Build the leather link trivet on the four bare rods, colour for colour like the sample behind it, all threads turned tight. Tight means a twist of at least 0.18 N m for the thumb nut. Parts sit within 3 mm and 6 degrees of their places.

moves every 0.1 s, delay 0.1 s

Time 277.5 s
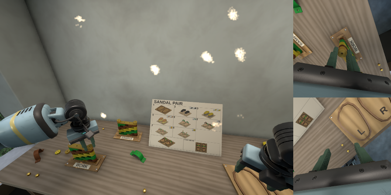C526 R587595294517596520577500436066e637539235 L429607330501600502410502456023e372559277

L500500501501555500500
L500500501501555500500
L500500500501555500500
L500500500501551501500
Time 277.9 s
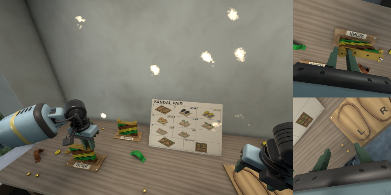C526 R587595294517596520577500436066e637539235 L429607330502600503407501536023e372559276

L500500500500533500500
L500500500500512500500
hold
hold
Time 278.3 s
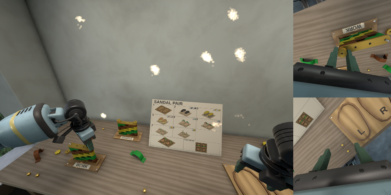C526 R587595294517596520577500436066e637539235 L429607330502600502421500562023e372559276

L500500500500478500510
L500500500500455500500e499496500
L500500500500447499500
L500499500500446499500
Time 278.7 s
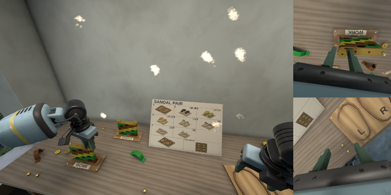C526 R587595294517596520577500436066e637539234 L429606330502600503401501514033e372558276

L500500500499446499500
L500501500499446499500
L500500500499446499500
L500500500500446499500
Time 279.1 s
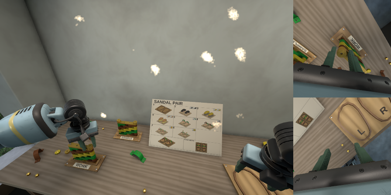C526 R587595294517596520577500436066e637539234 L429606330502600502421503438033e372559276

L500500500500446499500
L500500500499446499500e500498500
L500500500499446499500
L501500500500446500500
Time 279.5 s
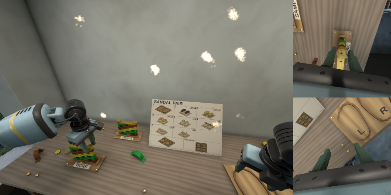C526 R587595294517596520577500436066e637539235 L429607330502600502490503401033e372559276

L501500500500445500500
L500499500500446499500
L499500500499446499500e500500500
L499501500499446499500
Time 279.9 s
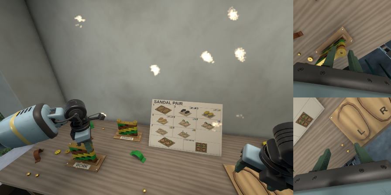C526 R587595294517596520577500436066e637539235 L429607330502600502565501424033e372560277

L500500500500446499500
L500500500500446499500
L500500500499446499500e500498500
L500500500499446499500
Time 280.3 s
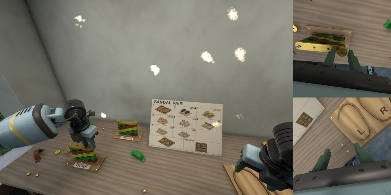C526 R587595294517596520577500436066e637539235 L429607330502600502600498495033e372560276

L500500500500446500500
L500501500499446500500
L501500500499446499500
L501500500500446499500
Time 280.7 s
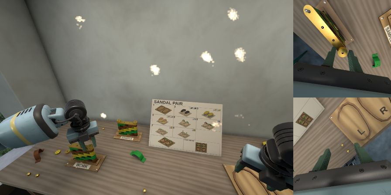C526 R587595294517596520577500436066e637539235 L429607330502600502579497561033e372561277

L500500500500447499500e499497500
L500499500499450499500
L500499500499468500500
L500500500500488500500
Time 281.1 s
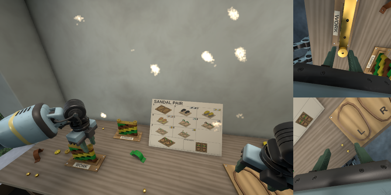C526 R587594294517596520577500436066e637539234 L430606330502600502518497598033e372560276

hold
hold
L500500500500523500467
L500500500500545501500
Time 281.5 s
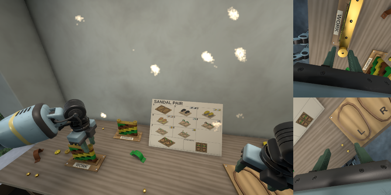C526 R587594294517596520577500436066e637539234 L430606330502600503526497597027e372560276

L500500500501553501500
L500500500501554501500
L500500500501554501500
L500500501501555501500e500497500
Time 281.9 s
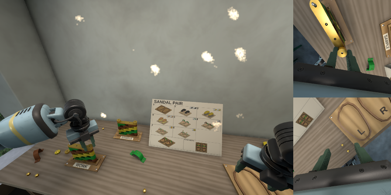C526 R587595294517596520577500436066e637539234 L429606330502600502587497549025e372560276

L500500501501554500500
L500500500501554500500
L500500500500554500500
L500500500500554501500
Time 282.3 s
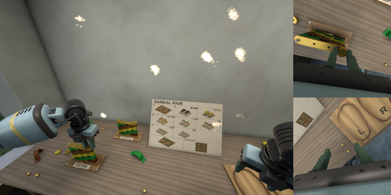C526 R587595294517596520577500436066e637539235 L429607330502600502596499471025e372560276

L500500500501554501500e500498500
L500500500501554500500
L500500500501555501500
L501500500501554501500
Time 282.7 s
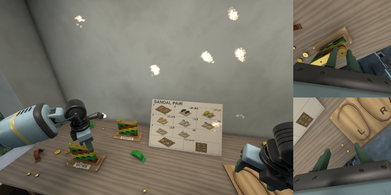C526 R587595294517596520577500436066e637539235 L429607330502600502545501411025e372560277

L501500500501554501500e499496500
L501500500501554501500
L500500500501554500500
L500500500500554500500
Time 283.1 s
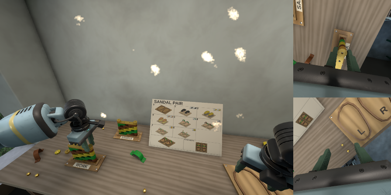C526 R587595294517596520577500436066e637539234 L429606330502600503466503406025e372559276

L500500500501554501500
L500500500501554501500
L500500500501554501500
L500500501500554501500e500497500
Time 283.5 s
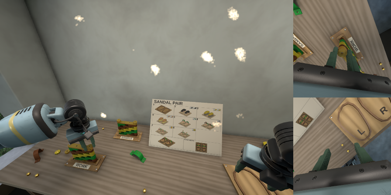C526 R587595294517596520577500436066e637539234 L429606330501600503409502459025e372559276

L500500501500554500500
L500500500501554500500
L500500500501555500500
L500500500501551501500
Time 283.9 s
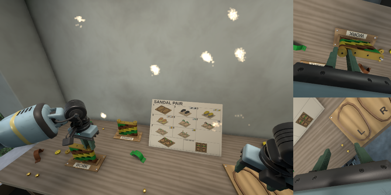C526 R587595294517596520577500436066e637539235 L430607330502600503407501538025e372559276

L500500500500532501500
hold
L500500500500502500500
hold
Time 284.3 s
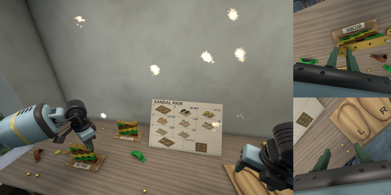C526 R587595294517596520577500436066e637539235 L430607330502600503421500562023e372559277

L500500500500501500510
hold
L500500500500500500500
hold
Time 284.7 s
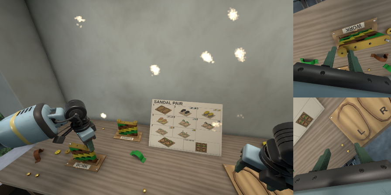C526 R587595294517596520577500436066e637539235 L430607330502600503422500562033e372559277

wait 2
L500500500500481500500e499497500
L500500500500461499500
L500500500499454499500
L499500500499454499500
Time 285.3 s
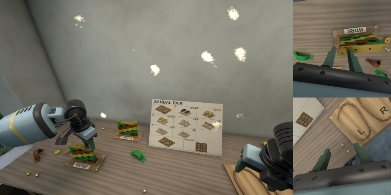C526 R587594293517596520577500436066e637538234 L430606330502600503405501530033e372558276

L500500500499453499500
L500500500500456499500
L500500500500473500500
hold
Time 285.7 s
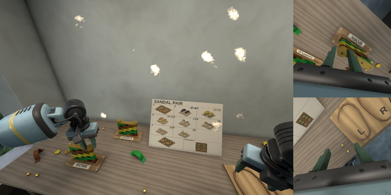C526 R587594294517596520577500436066e637539234 L429606330502600503406503466033e372559276

hold
L500500500500500500500
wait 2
L500500500500500500467
hold
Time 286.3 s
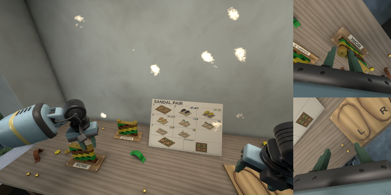C526 R587595294517596520577500436066e637539234 L429606330502600503407502463033e372559276

hold
hold
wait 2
L500500500500505500500
L500500500500509500500
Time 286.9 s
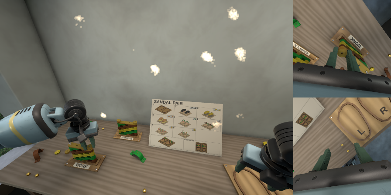C526 R587595294517596520577500436066e637539234 L429606330502600503407502464025e372559276

L500500500500510500500
L500500500500510500500e500496500
L500500500500507500500
hold
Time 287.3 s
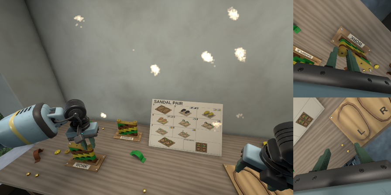C526 R587595294517596520577500436066e637539234 L429606330502600502403502476024e372559276

hold
hold
L500500500500504500500
L500500500500509500500
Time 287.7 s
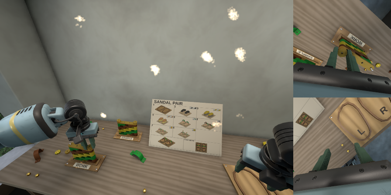C526 R587595294517596520577500436066e637539235 L429607330502600502402502481024e372559277

L500500500500511500500
L500500500500511500500
L500500500500511500500
L500500500500510500500
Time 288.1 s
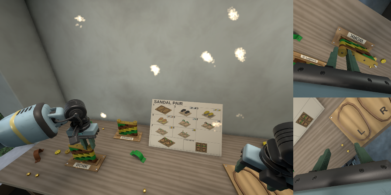C526 R587595294517596520577500436066e637539235 L429607330502600502400502494023e372559277

L500500500500507500500
hold
hold
L500500499501504500500
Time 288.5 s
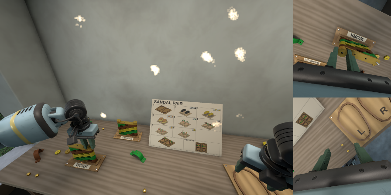C526 R587595294517596520577500436066e637539235 L429607330502600502400502502023e372559277

L500500499501507500500
L500500500500508500500
L500500500500507500500
L500500500500505500500
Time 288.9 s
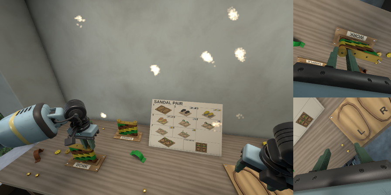C526 R587595294517596520577500436066e637539235 L429607330502600503401501511023e372559276

hold
hold
L500500500500501500521
hold
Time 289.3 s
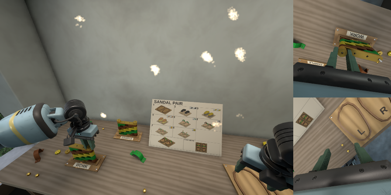C526 R587595294517596520577500436066e637539235 L430607330502600503401501513031e372559276

hold
hold
L500499500
L500490500
L499479500500499500500
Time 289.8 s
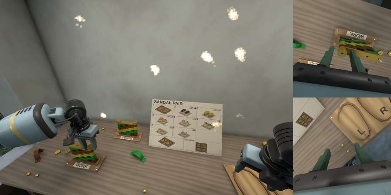C526 R587595294517596520577500436066e637539235 L429606330502600503401501513044e372558276

L497470501500496500500
L493466503500490500500
L485477505500478500500
L478492507500467501500
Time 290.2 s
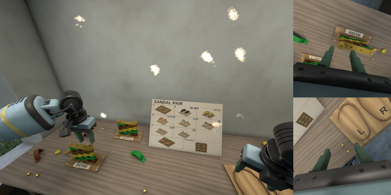C526 R587595294517596520577500436066e637539235 L427593331502600503400502502044e371555276

L475501507499461501500e493496492
L476503507500460500500
L478503506500460500500
L480502506500460501500
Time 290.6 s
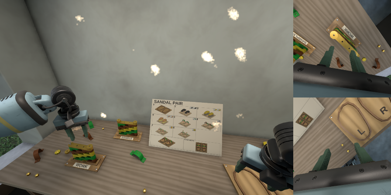C526 R587595294517596520577500436066e637539234 L417593333500600503415502447044e369553273

L481503506500460501500
L481503506500460500500
L481503505500460500500
L482503505500461501500
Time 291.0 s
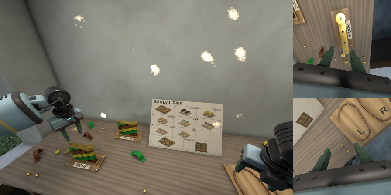C526 R587595294517596520577500436066e637539234 L408594336499600501460501408044e367554271

L483503505500461501500
L483502505501460500500
L482503505501459500500e497497496
L482504505500460500500
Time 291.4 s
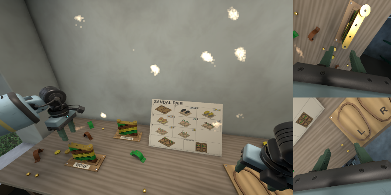C526 R587595294517596520577500436066e637539234 L401595338499600501519501402044e366554270

L483503505500460500500
L483504505500460500500
L483504506500460501500
L482505506501460501500
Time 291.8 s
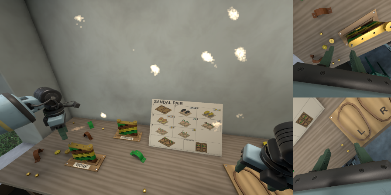C526 R587595294517596520577500436066e637539234 L394597340499600499566500425044e366554269

L482507505501460501500
L482508505501460500500
L483510505500460500500
L484513504500460500500
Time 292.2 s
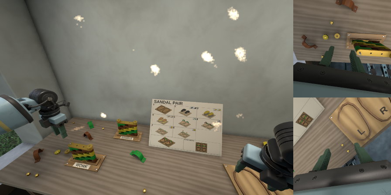C526 R587594294517596520577500436066e637539234 L385600342500600500599500483044e366556268

L488518503501461501500e499500499
L493521502501462501500e499502498
L497523501501465501500
L499525500500470500500
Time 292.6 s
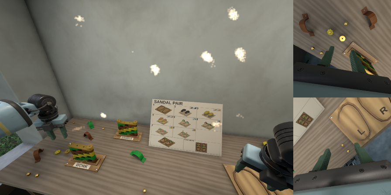C526 R587595294517596520577500436066e637539235 L381609344500600500592500540044e365558268

L500527500500482500500
L500528500500493500500
L500524500
L500517500
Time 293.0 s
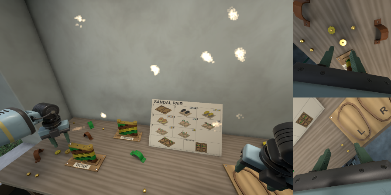C526 R587595294517596520577500436066e637539235 L380619344500600500580500560044e366560268

L500509500
hold
hold
L501508500
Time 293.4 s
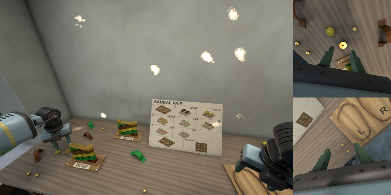C526 R587595294517596520577500436066e637539235 L380624344500600500580500559044e366562268

L502517501
L501523501
L500524501
L500520500
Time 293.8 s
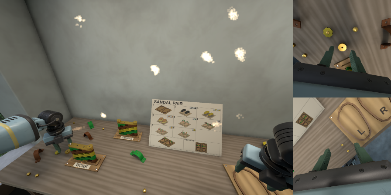C526 R587595294517596520577500436066e637539235 L381630344500600500580500559044e367564269

L501513500
L500506500
hold
hold
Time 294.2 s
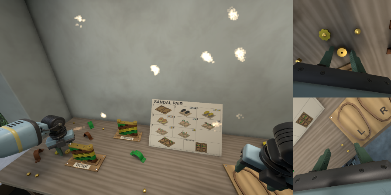C526 R587595294517596520577500436066e637539235 L381636344500600500580500559044e368566270

hold
L500500500500500500460
L500500500500500500460
L500500500500500500464
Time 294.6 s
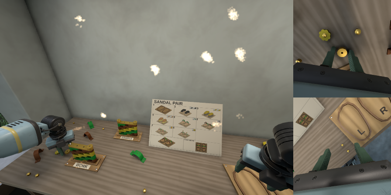C526 R587595294517596520577500436066e637539235 L381636344500600500580500559029e368566269

hold
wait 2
L500495500
L500486500
L501474500501498500500
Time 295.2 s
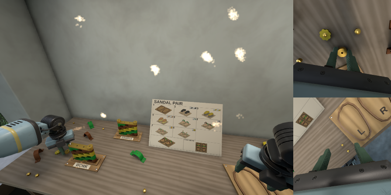C526 R587595294517596520577500436066e637539234 L381633344500600500580500559024e367565269

L502464500500493500500
L505456498500484500500
L510451496500472501500
L515450494500466501500e498484500
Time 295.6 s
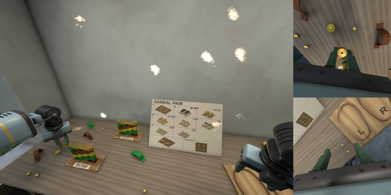C526 R587595294517596520577500436066e637539235 L383615343500600501563500577024e365560267

L518452492499464500500
L523461489500467500500
L530478486500474500500
L532493486499483500500
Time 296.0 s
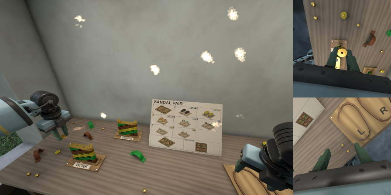C526 R587595294517596520577500436066e637539235 L393599339500600501522499598024e365555267

L528504487
L522508490500498499500
L516508492
L510505495500500500500
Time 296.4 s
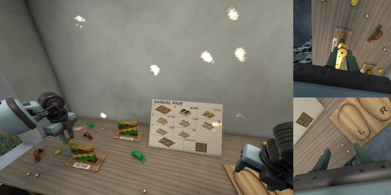C526 R587595294517596520577500436066e637539235 L404601334500600500515500599024e365556267

hold
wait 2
L500500500
hold
L498500501
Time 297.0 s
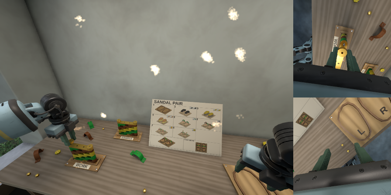C526 R587595294517596520577500436066e637539235 L405602334500600500515500599024e365557268

L496500502501500499500
L495500502
L494501501
L496502501500501499500
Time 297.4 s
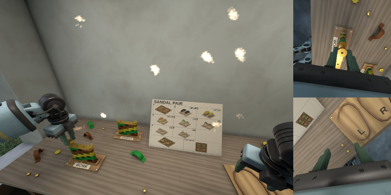C526 R587595294517596520577500436066e637539235 L403602334501600501515499599024e365557267

L497502502
L498502501501500500500
L500503500
L500504500
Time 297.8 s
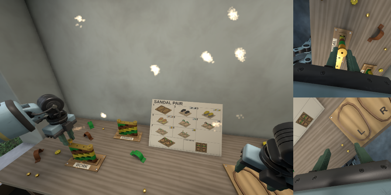C526 R587595294517596520577500436066e637539234 L402603335502600502516498599024e364557266

L500504500
L500504500
L500500500
hold
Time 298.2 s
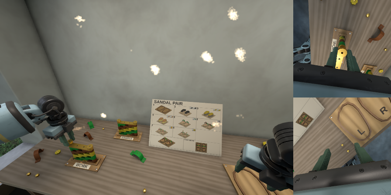C526 R587595294517596520577500436066e637539235 L402605335501600502516498599024e364557266

hold
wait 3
L501499500
L502495499
L505491499
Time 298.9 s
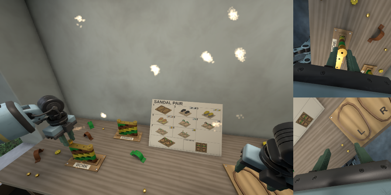C526 R587595294517596520577500436066e637539235 L402604335501600502516498599024e364557266

L507493499
L508498499
L505500499
L502500499
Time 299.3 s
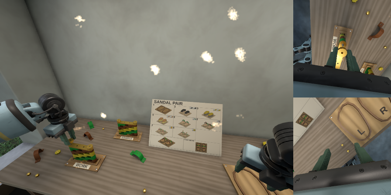C526 R587595294517596520577500436066e637539235 L405602334502600502516498599024e365557267

L500500500499500499500
L500500500
L500500500500500500500
hold
